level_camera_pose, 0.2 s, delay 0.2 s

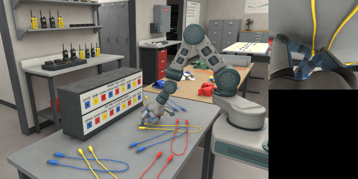R 49 562 1078, -52 85 6, -69 -37 -62, 24, tips 0 -25 127, -23 0 99, 0 18 156, -19 0 156. Base. Camera 571, -1 31 95, 100 2 0
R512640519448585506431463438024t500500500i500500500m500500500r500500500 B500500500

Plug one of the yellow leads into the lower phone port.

R512640519449586506431463438008m500479488r521500488
